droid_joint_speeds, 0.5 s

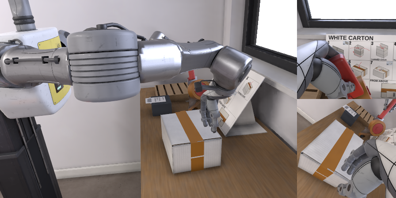R joints 80 64 -79 97 120 -59 -52, 639 -218 1001, 0 -9 -100, -4 100 -9, 30, tips 15 28 134, 25 73 135, 7 74 136, -11 74 131. L joints 34 65 -31 115 42 -54 84, 705 307 1056, 28 -51 -82, -94 -33 -11, 16, tips 16 -32 134, 26 -64 135, 7 -65 135, -11 -59 131. Torso joints 751. Base. Camera 429 -822 1365, 3 92 -38, 99 -7 -9

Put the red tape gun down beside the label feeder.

[0.00, 0.00, 0.00, 0.00, 0.00, 0.00, 0.00, 0.71, 0.000, 0.000, 0.000, 0.000, 0.000, 0.000, 0.000, 0.000, 0.000, 0.000, 0.000, 0.000, -0.09, -0.08, -0.02, -0.07, -0.11, 0.08, -0.02, 0.99, 0.000, 0.002, 0.000, 0.000, -0.002, -0.001, 0.000, 0.000, 0.000, 0.000, 0.003, -0.002, 0.000, 0.000, 0.000, 0.000]
